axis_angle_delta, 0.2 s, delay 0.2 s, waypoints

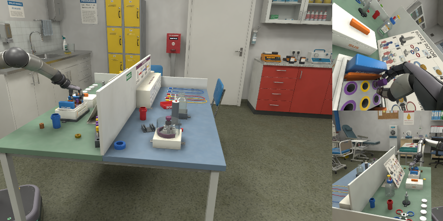R 539 -70 103, 10 -4 -99, 96 27 8, 23, tips 12 20 104, 20 56 106, 5 55 105, -8 35 49. Base. Camera 471 -1561 560, 39 85 -34, 91 -40 3

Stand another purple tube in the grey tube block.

position: 0.0 0.0 2.1; rotation: -0.82 -0.57 0.04 0.6; gripper: 2.6; thumb: 0.0 0.1 0.0; index: 0.0 0.3 0.0; middle: 0.0 0.3 0.0; ring: 0.0 -0.1 0.5
base: 0.0 0.0 0.0
